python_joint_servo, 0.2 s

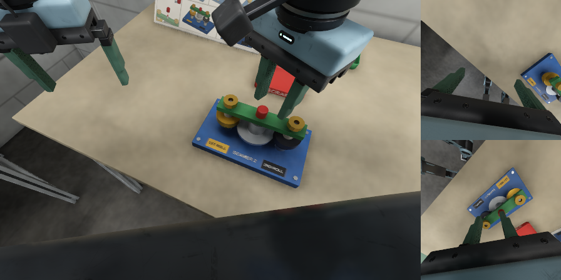R joints 147 37 -90 122 -65 92 -35, 384 -126 188, 0 -1 -100, 86 50 -1, 38. L joints 140 39 -88 108 -72 98 -110, 469 165 185, 0 0 -100, 0 -100 0, 110. Torso joints 341. Camera 202 -8 404, 50 -6 -86, -13 -99 0
right.servo_j([2.564, 0.644, -1.577, 2.128, -1.132, 1.614, -0.608])
right.gripper.move(0.038)
left.servo_j([2.440, 0.684, -1.536, 1.878, -1.263, 1.717, -1.920])
left.gripper.move(0.110)
torso.move(0.341)

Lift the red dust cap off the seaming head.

right.servo_j([2.587, 0.653, -1.643, 2.097, -1.149, 1.582, -0.196])
